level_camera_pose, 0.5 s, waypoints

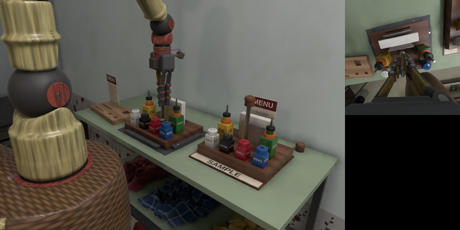R -37 324 967, 0 100 -1, 58 0 -82, 11. Base. Camera 460, 0 37 93, 100 -1 0
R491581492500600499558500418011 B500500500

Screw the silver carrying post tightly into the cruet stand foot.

R491582492500600500538500407000
